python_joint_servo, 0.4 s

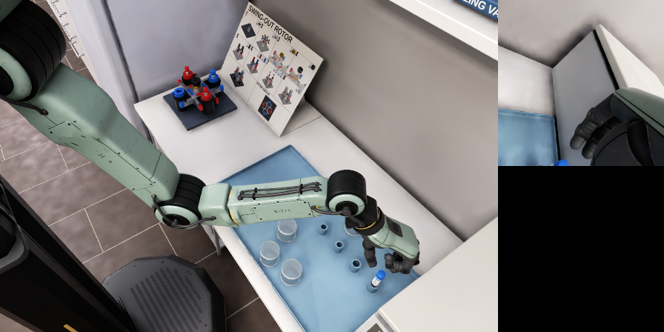R joints 44 22 89 -8 -74 -6, 534 -462 149, -12 -15 -98, 75 -66 1, 26, tips 19 34 149, 30 79 150, 8 79 150, -13 48 80. Torso joints 684. Base. Camera 91 -565 949, 36 51 -79, 81 -59 -2
arm.servo_j([0.762, 0.389, 1.561, -0.139, -1.283, -0.109])
arm.gripper.move(0.026)
arm.move_thumb(0.019, 0.034, 0.149)
arm.move_index(0.030, 0.079, 0.150)
arm.move_middle(0.008, 0.079, 0.150)
arm.move_ring(-0.013, 0.048, 0.080)
torso.move(0.684)
base.move(0.000, 0.000, 0.000)

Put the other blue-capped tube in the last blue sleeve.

arm.servo_j([0.766, 0.404, 1.531, -0.160, -1.264, -0.093])
arm.move_thumb(0.019, 0.033, 0.149)
arm.move_index(0.030, 0.080, 0.150)
